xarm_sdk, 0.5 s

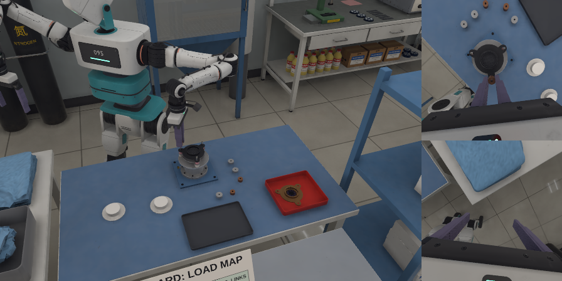R 395 -321 226, 0 0 -100, 0 -100 0, 128. L 293 440 162, 0 0 -100, 99 15 0, 20. Base. Camera 1271 948 1068, -72 -27 -63, -35 94 0
right.set_servo_cartesian([395.2, -321.4, 226.1, -180.0, 0.0, 0.0])
right.set_gripper_position(850)
left.set_servo_cartesian([293.0, 440.4, 161.8, -179.8, -0.3, 98.7])
left.set_gripper_position(132)
base.move(0.0, 0.0, 0.0)

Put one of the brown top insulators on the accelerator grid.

right.set_servo_cartesian([394.9, -321.3, 226.4, -180.0, 0.0, 0.0])
left.set_servo_cartesian([293.4, 441.1, 155.1, -180.0, 0.0, 98.8])
left.set_gripper_position(2)
